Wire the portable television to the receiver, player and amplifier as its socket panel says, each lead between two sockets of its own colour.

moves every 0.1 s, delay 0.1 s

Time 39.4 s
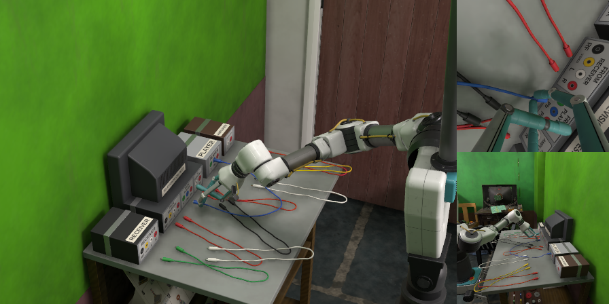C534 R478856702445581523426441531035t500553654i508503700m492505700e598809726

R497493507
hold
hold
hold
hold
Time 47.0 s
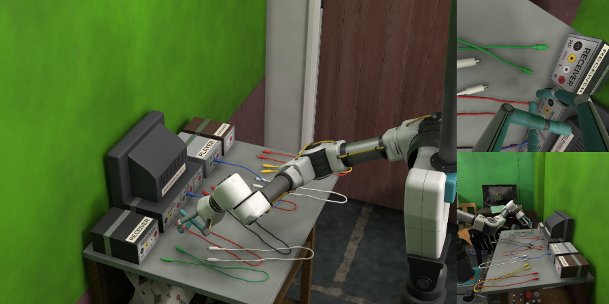C534 R466848655453579538438439550041t500553654i511507700m488507700e565808688

R499505486
hold
hold
R501499499
hold
hold
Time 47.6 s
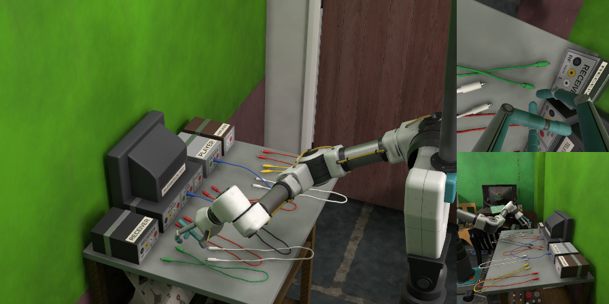C534 R465850648452579539439438550041t500553654i511507700m488507700e564809683

R501505499
R500512499
R500522499
R500528499
R501526499
R500519499
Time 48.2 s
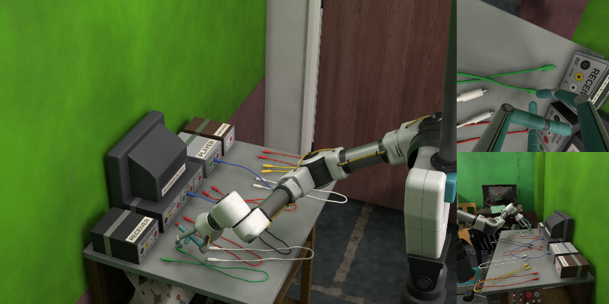C534 R465857648453579539439439550041t500553654i511507700m488507700e565812682

R501510499
R500504499
hold
hold
hold
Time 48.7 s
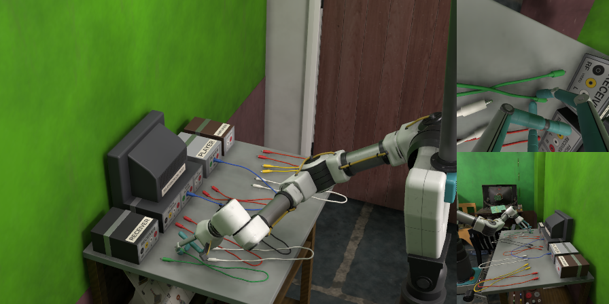C534 R465862649453579539439438550041t500553654i511507700m488507700e566814681

hold
Ri493496498m507496498
hold
R501499499i493496498m507496498
Ri493496499m507497499
Ri493497499
Ri491498498m509498498
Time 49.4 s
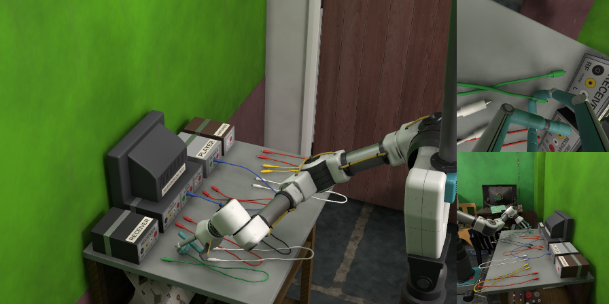C534 R465862648452579539439438550035t500553654i508503699m492503699e566814681

Ri489498496m511498496
Ri488498496m512499496
Ri488499496m513499496
hold
hold
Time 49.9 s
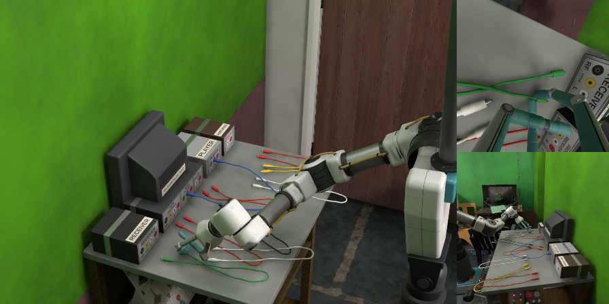C534 R465862648452579539439438550034t500553654i508504700m492504700e566814681

R500499499
hold
R500498499e498496501
R500496499e497496502
R500491499
R501484500
R502473504500499500500
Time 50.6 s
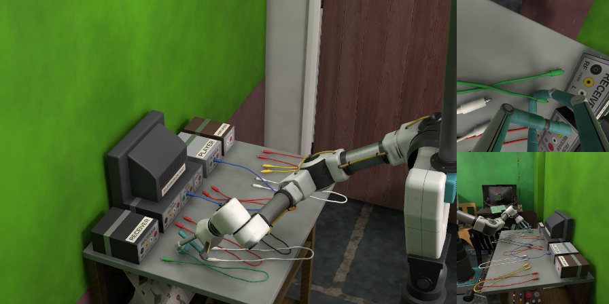C534 R465860648452579539439438550034t500553654i508504700m492504700e566813682

R504465510500498500500
R508468526500495500500e506489531
R512478541500493499500e516492545
R515489553500491499500e526495555
R516494557500490499500e532497557
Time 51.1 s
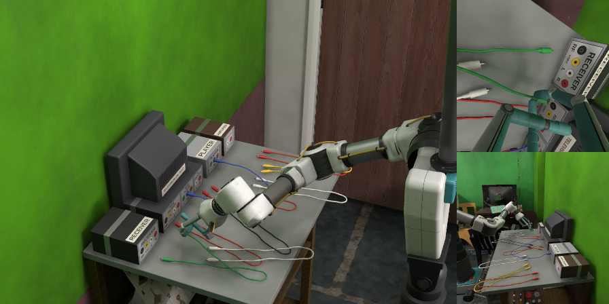C534 R468849658450579536436439546034t500553654i508504700m492504700e568810691

R516497558499489499500e537496556
R516498558499489499500e539495553
R516499558500490499500e540493550
R515500557500491499500
R510504551500493499500
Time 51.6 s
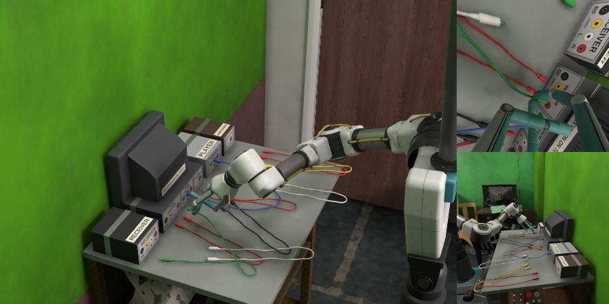C534 R474849683446580527429440536034t500553654i508504700m492504700e583808715

R505507543
R500509529500498499500
R497509518
R497505508
hold
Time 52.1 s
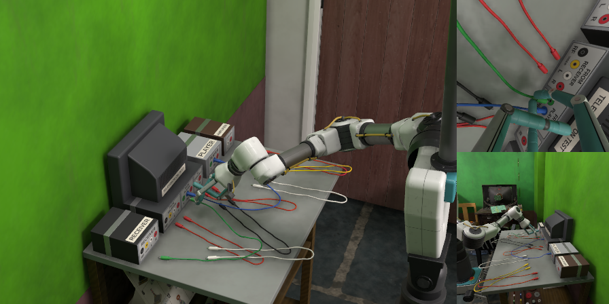C534 R475852698446581524426441533034t500553654i508504700m492504700e593807724

hold
hold
hold
hold
R497499500499500498500
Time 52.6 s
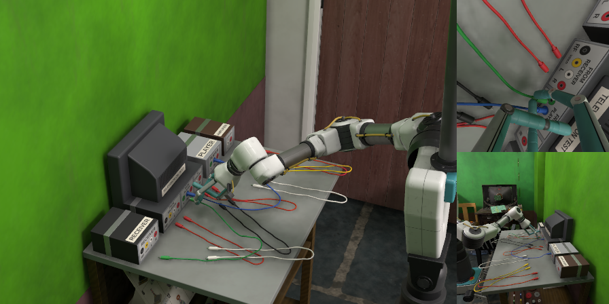C534 R475853699446581524426441533034t500553654i508504700m492504700e593807725

R493498501498500496500
R490497503497500494500
R490497503497501493500
R492498502
R494498501499500497500
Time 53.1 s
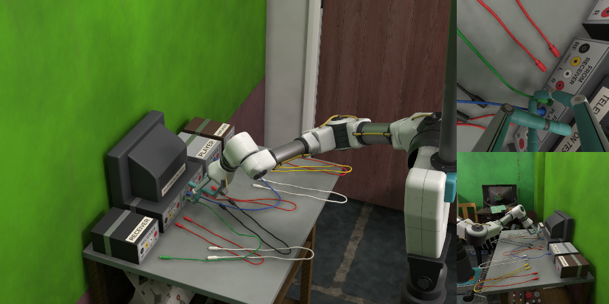C534 R472853700452585522423447535034t500553654i508504700m492504700e589805723

R495499501
R496499501
hold
hold
hold
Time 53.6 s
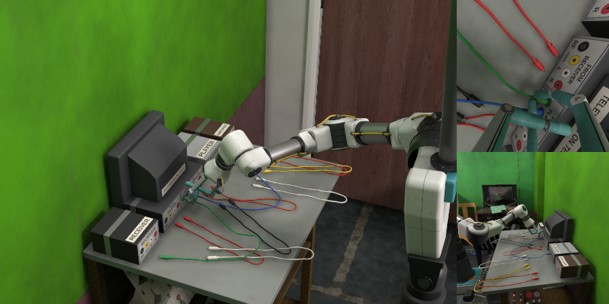C534 R471853700454586521422449535034t500553654i508503700m493503700e587803722

hold
R498498500
R496498501
R495498501
Ri488501497m512502497
